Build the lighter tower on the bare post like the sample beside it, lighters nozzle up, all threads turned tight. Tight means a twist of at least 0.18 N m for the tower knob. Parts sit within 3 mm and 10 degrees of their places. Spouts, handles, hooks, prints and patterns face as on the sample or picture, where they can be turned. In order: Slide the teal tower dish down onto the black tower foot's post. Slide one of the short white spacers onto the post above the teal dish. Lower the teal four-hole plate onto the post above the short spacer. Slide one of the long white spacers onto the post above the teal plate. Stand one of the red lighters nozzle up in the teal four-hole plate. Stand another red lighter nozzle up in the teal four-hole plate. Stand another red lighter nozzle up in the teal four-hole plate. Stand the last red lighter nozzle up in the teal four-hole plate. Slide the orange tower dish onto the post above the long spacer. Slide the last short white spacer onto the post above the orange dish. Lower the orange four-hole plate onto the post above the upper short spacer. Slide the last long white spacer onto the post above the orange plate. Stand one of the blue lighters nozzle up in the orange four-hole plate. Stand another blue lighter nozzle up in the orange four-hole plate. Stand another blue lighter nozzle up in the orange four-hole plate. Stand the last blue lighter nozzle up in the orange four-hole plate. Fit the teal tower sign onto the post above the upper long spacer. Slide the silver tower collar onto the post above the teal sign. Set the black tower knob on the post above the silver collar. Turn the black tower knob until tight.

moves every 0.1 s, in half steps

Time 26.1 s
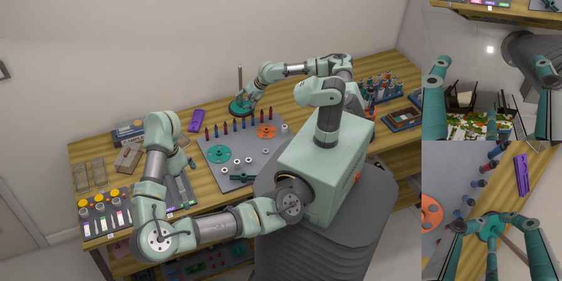C547 R515825606452586516463464585034t500488647i520511647m465521647e611762582 L459742432501600500558500581142t500582647i571459647m429459647e456708367

R477488376498456494500
R477498374498458496500
R477510374498458498500
R475514376498458500500
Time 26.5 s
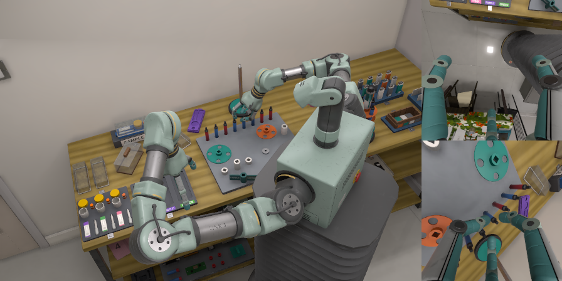C547 R510824581453588501438466570034t500488647i520511647m465521647e608762582 L460741432501600500558500581142t500582647i571459647m429459647e456708367

R475516376498456500500
R475516376500456502500
R477516376500456504500
R477518378500458506500
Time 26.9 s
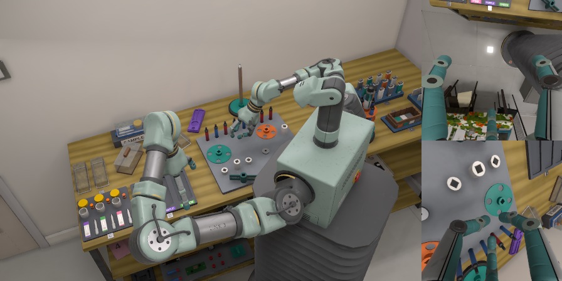C547 R506827558454588488421465551034t500488647i520511647m465521647e601767581 L459742432501600500558500581142t500582647i571459647m429459647e456708367

R477516380498458506500
R478516384497460508500
R483512405498468506500
R489510429500476506500
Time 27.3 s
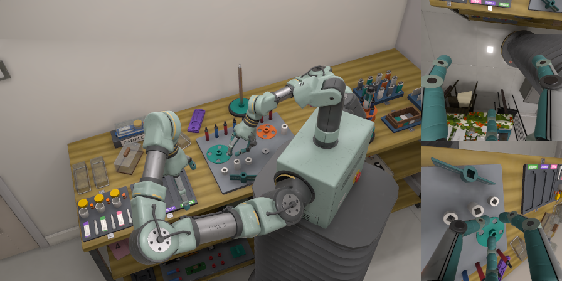C547 R502830537455586475412462530034t500488647i520511647m465521647e593774579 L459742432501600500558500581142t500582647i571459647m429459647e456708367

R495504462
R499500484
hold
hold
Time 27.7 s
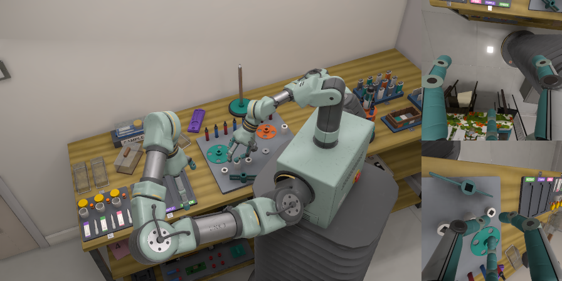C547 R501831532455585473412461525034t500488647i520511647m465521647e591776578 L459742432501600500558500581142t500582647i571459647m429459647e456708367

hold
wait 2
R502498502
hold
hold
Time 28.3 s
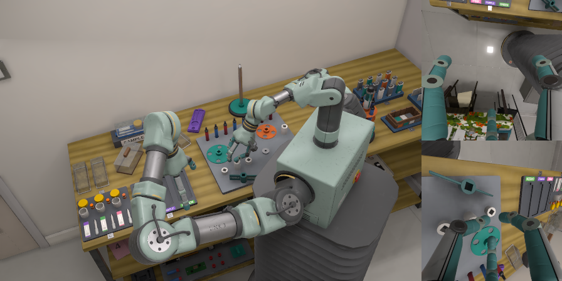C547 R501831532455585473412461525034t500488647i520511647m465521647e591776578 L459742432501600500558500581142t500582647i571459647m429459647e456708367

hold
R491518491500498500500
R479540484
R470560478
R470564478500498500500
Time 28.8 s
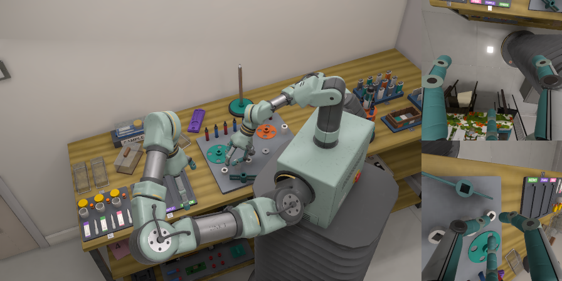C547 R498837530455585473411461525034t500488647i520511647m465521647e587780576 L459742432501600500558500581142t500582647i571459647m429459647e456708367

R473552482
R481538487
R484526493500500502500
R488522493
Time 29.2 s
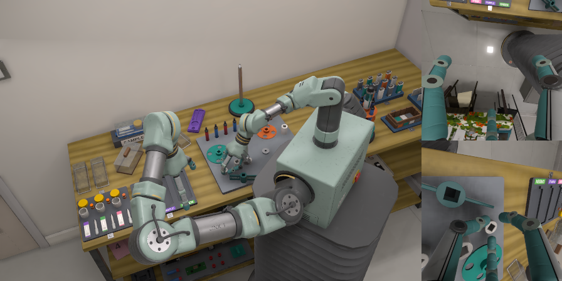C547 R493846527455585472411461524034t500488647i520511647m465521647e583786572 L459742432501600500558500581142t500582647i571459647m429459647e456708367

hold
R498504500
hold
hold
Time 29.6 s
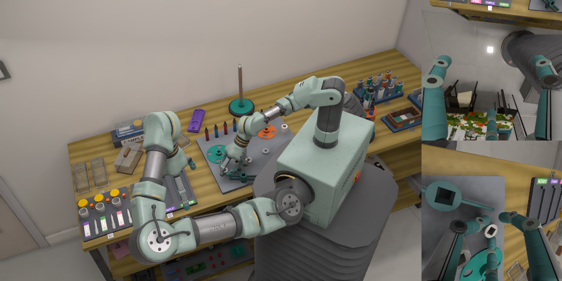C547 R492848527455585472411461524034t500488647i520511647m465521647e582787572 L459742432501600500558500581142t500582647i571459647m429459647e456708367

hold
Rm508495500
hold
hold
hold
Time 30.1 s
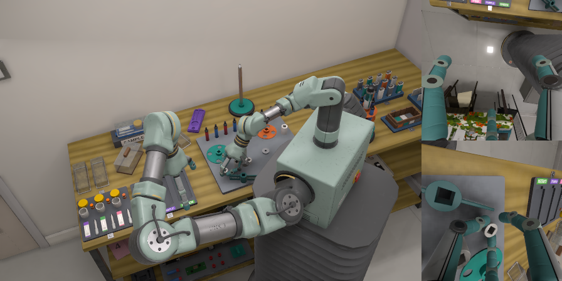C547 R492848527455585472411461524030t500488647i520511647m471517647e582787572 L459742432501600500558500581142t500582647i571459647m429459647e456708367

Rm504497499
Rm506496499
Rm507495498
Rt500502500m507495498
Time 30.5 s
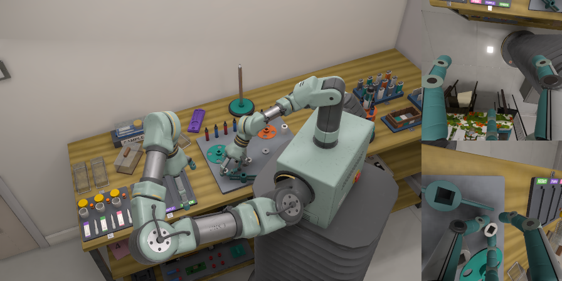C547 R492848527455585472411461524029t500487647i520511647m472516647e582787572 L459742432501600500558500581142t500582647i571459647m429459647e456708367

Rt500503499m507495497
Rm506495497
hold
hold
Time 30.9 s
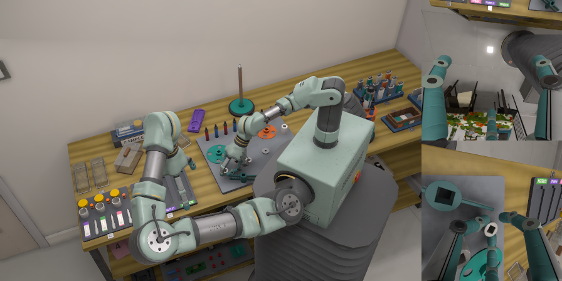C547 R492848527455585472411461524028t500487647i520511647m473516646e582787572 L459742432501600500558500581142t500582647i571459647m429459647e456708367

R502476498
R502454500
R503432514500506496500
R508430529499516492500
